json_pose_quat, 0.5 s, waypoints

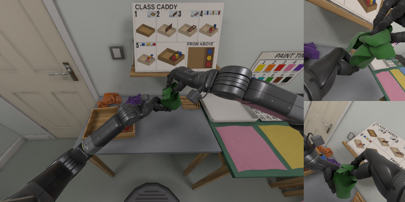R 460 -80 339, 40 29 -87, 71 50 49, 2, tips 15 36 124, 24 51 126, 7 55 125, -10 43 56, -22 42 51. L 457 -87 207, 0 -88 -47, -100 0 0, 0, tips 16 -38 126, 24 -49 125, 6 -47 126, -10 -42 57, -22 -41 51. Base. Head 0 42. Camera 94 -1 612, 72 0 -70, 0 -100 0
{"right": {"position": [0.460, -0.080, 0.339], "rotation": [0.116, 0.446, 0.858, 0.226], "gripper": 0.002, "thumb": [0.015, 0.036, 0.124], "index": [0.024, 0.051, 0.126], "middle": [0.007, 0.055, 0.125], "ring": [-0.010, 0.043, 0.056], "little": [-0.022, 0.042, 0.051]}, "left": {"position": [0.457, -0.087, 0.207], "rotation": [0.363, 0.605, -0.607, 0.365], "gripper": 0.000, "thumb": [0.016, -0.038, 0.126], "index": [0.024, -0.049, 0.125], "middle": [0.006, -0.047, 0.126], "ring": [-0.010, -0.042, 0.057], "little": [-0.022, -0.041, 0.051]}, "base": [0.000, 0.000, 0.000], "head": [-0.001, 0.732]}

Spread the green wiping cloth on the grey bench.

{"right": {"position": [0.457, -0.088, 0.338], "gripper": 0.000, "thumb": [0.016, 0.047, 0.121], "index": [0.022, 0.045, 0.124], "middle": [0.006, 0.053, 0.123], "little": [-0.021, 0.042, 0.050]}, "left": {"position": [0.457, -0.066, 0.222], "rotation": [0.357, 0.605, -0.619, 0.350], "thumb": [0.016, -0.054, 0.121], "index": [0.023, -0.046, 0.123], "middle": [0.006, -0.042, 0.123], "ring": [-0.010, -0.043, 0.056], "little": [-0.022, -0.042, 0.051]}}
